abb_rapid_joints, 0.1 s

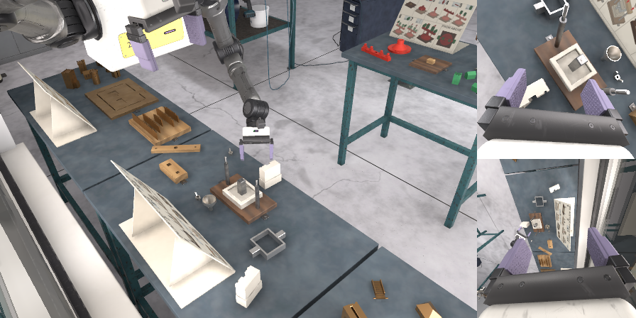R joints 119 35 -97 79 -68 97 41, 580 -204 754, 9 10 -99, 9 -99 -9, 94. L joints -30 28 -13 111 45 -32 142, 281 217 139, 55 -48 -69, -67 -75 -1, 92. Torso joints 681. Base. Camera 1165 -517 1016, -64 47 -61, 63 77 -6
T_ROB_R: MoveAbsJ [119.1,35.1,-96.6,79.3,-67.8,96.7,40.9], vmax, fine, tool0;
T_ROB_R: g_MoveTo 94.0;
T_ROB_L: MoveAbsJ [-30.0,27.9,-13.0,110.7,44.5,-32.5,141.8], vmax, fine, tool0;
T_ROB_L: g_MoveTo 91.9;
Set_torso [680.7];
Set_base [0.0,0.0,0.0];

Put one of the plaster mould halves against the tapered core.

T_ROB_L: MoveAbsJ [-33.3,21.7,-7.7,110.8,39.0,-30.7,145.3], vmax, fine, tool0;
Set_base [-0.1,0.0,0.0];
